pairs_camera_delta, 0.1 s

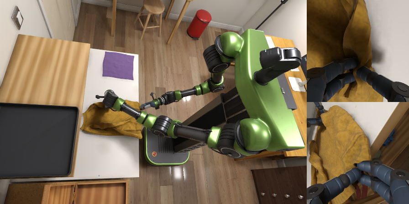R -91 46 1344, -92 32 24, 19 -18 97, 0, tips 0 -4 140, 12 7 144, -12 6 143. L -323 15 1273, -31 42 85, -5 -90 42, 0, tips 0 6 141, 12 -8 144, -12 -7 144. Base. Camera 2041, 25 -39 -89

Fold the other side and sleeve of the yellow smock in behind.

R: position x=+0 y=+0 z=-1 thumb thumb_x=+0 thumb_y=-6 thumb_z=+4 index index_x=+0 index_y=+1 index_z=+1 middle middle_x=+0 middle_y=+3 middle_z=+2 | L: position x=+0 y=+0 z=+0 grip=+1 thumb thumb_x=+0 thumb_y=-19 thumb_z=-12 index index_x=+0 index_y=+18 index_z=-9 middle middle_x=+0 middle_y=+16 middle_z=-8 | base forward=+0 left=+0 turn_left=+0.0
